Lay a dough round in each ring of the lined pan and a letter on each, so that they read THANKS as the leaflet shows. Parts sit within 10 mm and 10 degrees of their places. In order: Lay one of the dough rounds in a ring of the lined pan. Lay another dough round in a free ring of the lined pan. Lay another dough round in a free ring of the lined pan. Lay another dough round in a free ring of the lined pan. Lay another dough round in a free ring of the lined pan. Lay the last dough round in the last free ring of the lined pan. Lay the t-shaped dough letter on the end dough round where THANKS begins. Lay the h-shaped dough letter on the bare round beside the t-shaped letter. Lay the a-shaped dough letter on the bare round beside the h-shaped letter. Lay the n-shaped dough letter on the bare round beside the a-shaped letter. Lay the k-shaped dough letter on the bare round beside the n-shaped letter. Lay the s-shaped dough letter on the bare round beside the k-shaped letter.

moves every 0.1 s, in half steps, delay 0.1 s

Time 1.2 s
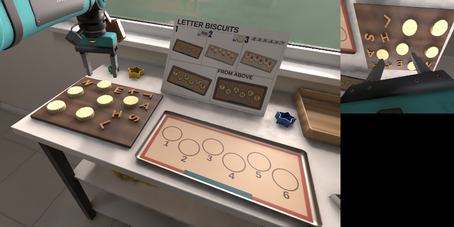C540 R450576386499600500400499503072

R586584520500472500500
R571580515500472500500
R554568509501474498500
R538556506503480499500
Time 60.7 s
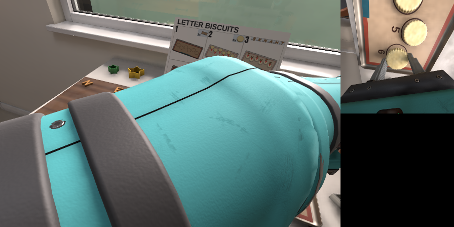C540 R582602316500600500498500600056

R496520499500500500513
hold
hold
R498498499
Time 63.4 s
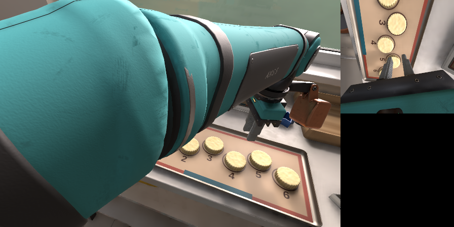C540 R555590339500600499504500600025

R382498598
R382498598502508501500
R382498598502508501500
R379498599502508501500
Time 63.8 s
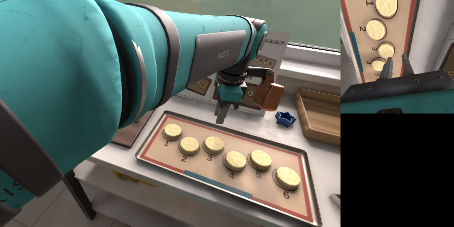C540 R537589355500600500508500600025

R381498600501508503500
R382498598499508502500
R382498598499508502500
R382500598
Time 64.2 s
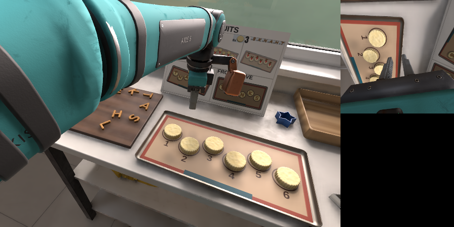C540 R519589370500600500513500599025

R382500598502506501500
R382504598502508501500
R384508599502508501500
R387514595501508503500
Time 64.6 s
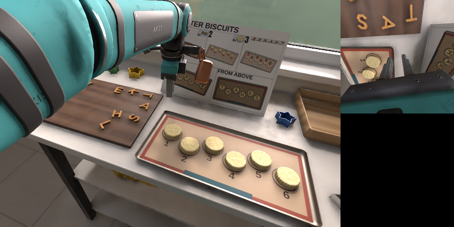C540 R501590386501600500516500599025

R396522586501508503500
R411528574501508503500
R431534555
R453534539502504501500
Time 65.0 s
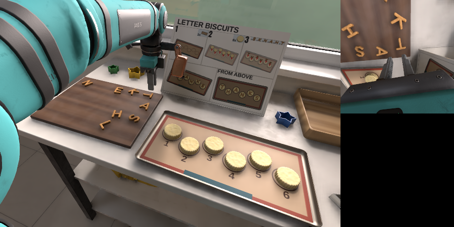C540 R485593399500600500520500598025

R472524520
R487514508500502500500
hold
hold
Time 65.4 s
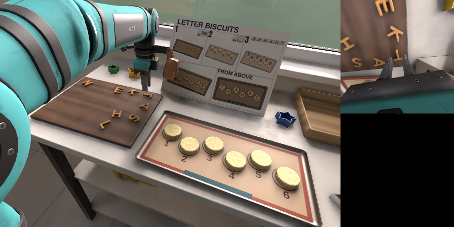C540 R481597403500600500522500598025

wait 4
R503498499
hold
hold
hold
R501520496
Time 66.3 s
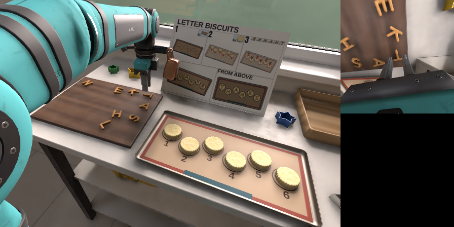C540 R481597403500600500522500598025

R501540496
R501552498
R501544498
R501528498
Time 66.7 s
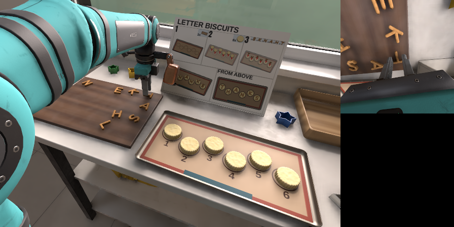C540 R481603403500600500522500598025

hold
hold
R501500498500500500481
hold
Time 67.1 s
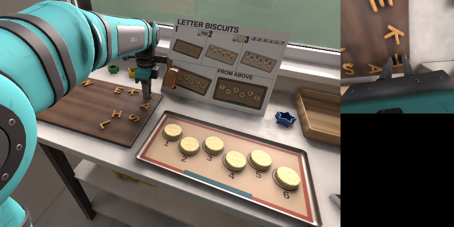C540 R481606403500600500522500598025

hold
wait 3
R499478497
R501458496
R508436484502494501500
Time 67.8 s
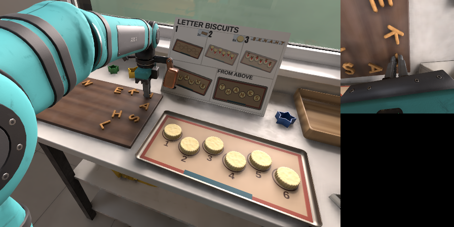C540 R481606403500600500522500598007

R514430471502488501500
R519438460502480501500
R519452460500474500500
R514472471
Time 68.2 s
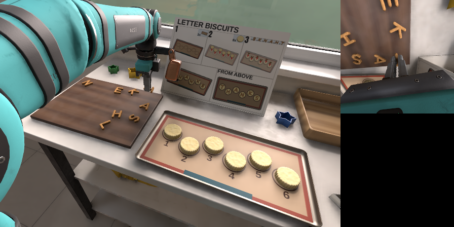C540 R483596400500600500517500599007

hold
R503494490
R501498496500498500500
hold
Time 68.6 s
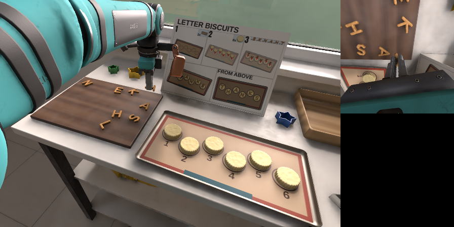C540 R484593397500600500508500600007

hold
R509490480500486500500
R519482460500470500500
R534478433500446500500
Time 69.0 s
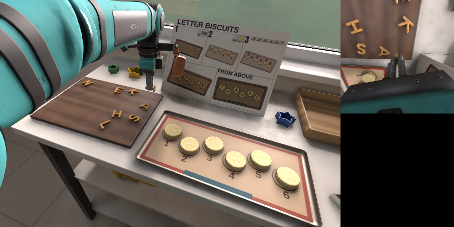C540 R485593396500600500505500600007

R545478414500430500500
R554484393500418500500
R560490381500412500500
R562496375500410500500
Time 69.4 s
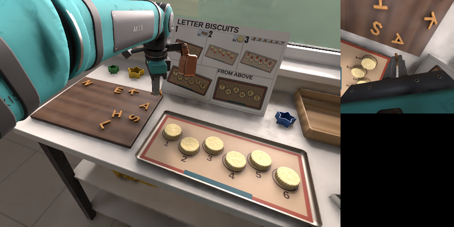C540 R491590385500600500474500597007

R561502379501408498500
R555512390501408498500
R549522402501410498500
R539536420500420500500
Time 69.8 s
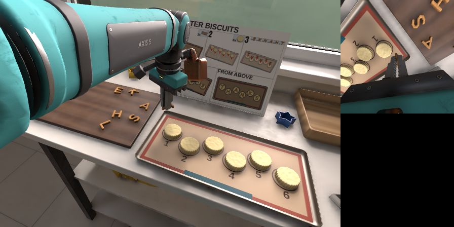C540 R500590366500600500432500573007

R530546440500434500500
R518554464500456500500
R508552482
R502544492
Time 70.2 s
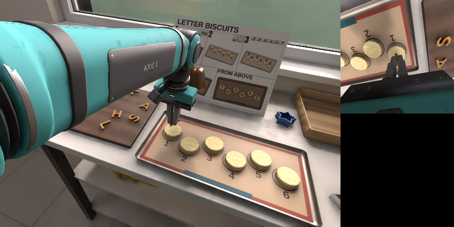C540 R506598355499600500408499540007

R499536496498498499515
R499522497
hold
hold
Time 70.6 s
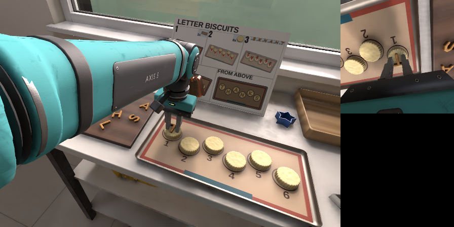C540 R506604355500600500407500538022

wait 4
R498498499
hold
hold
R498476499
R494454500
R475432506502496501500
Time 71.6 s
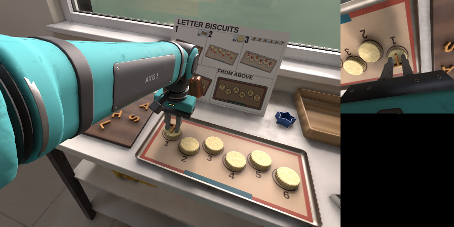C540 R506604355500600499407500538022

R451424515502494501523
R417432530500486500500
R390448540500482500500
R371468548500476500500
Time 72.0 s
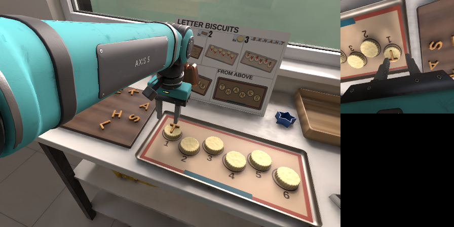C540 R500593357500600500406500535045

R362482549500474500500
R359496551500474500500
R362506549500474500500
R374520545501472503500
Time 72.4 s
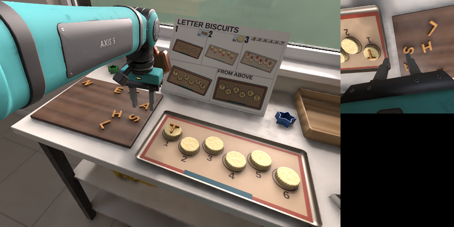C540 R480589365501600500403501523045

R391528538501474503500
R417536528501476503500
R441538519501482503500
R467528510
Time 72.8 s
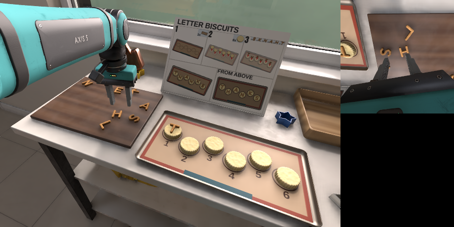C540 R462593372500600500400500509045

R484516503
R496504501500498500500
hold
R501498498
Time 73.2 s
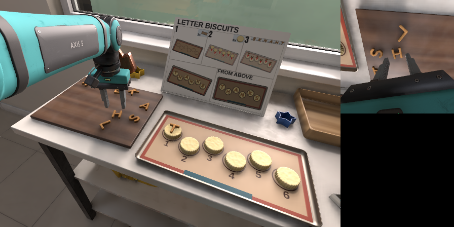C540 R457597373500600500400500504045

hold
hold
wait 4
R501520496
R501542496
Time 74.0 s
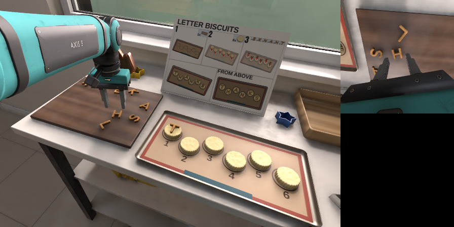C540 R457597373500600500400500504045

R501552496
R501546496
R501528498
hold
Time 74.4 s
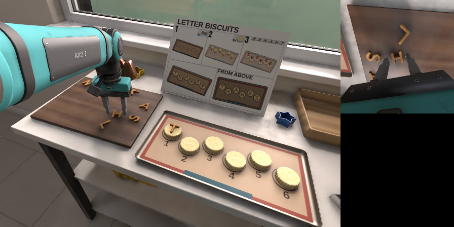C540 R458605373500600500400500504045

hold
R499500497502500501481
hold
hold
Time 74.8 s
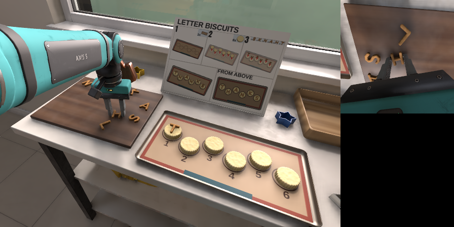C540 R458606373500600500400500504029

hold
R501498498
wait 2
R501478498
R503458497
R516436490500502500500
